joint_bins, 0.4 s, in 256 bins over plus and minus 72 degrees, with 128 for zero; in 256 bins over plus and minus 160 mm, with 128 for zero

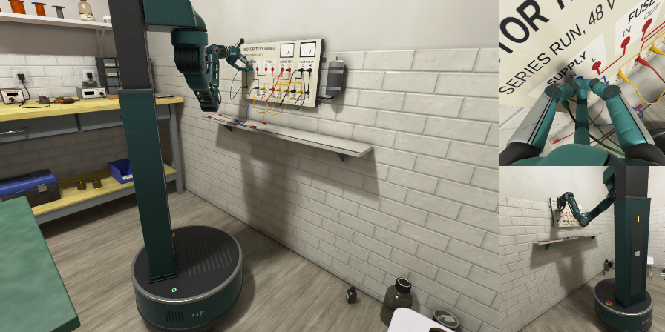R joints -67 48 114 -41 -74 162, 452 430 1116, 84 10 -53, -36 -63 -69, 0, tips 0 -6 154, 6 3 153, -6 3 155. Torso joints 518. Base. Camera -40 -1054 1133, 30 88 -37, 95 -32 1

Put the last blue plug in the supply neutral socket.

127 128 128 127 127 128 37 128 101 138 156 144 144 97 146 145 128 128 128 128
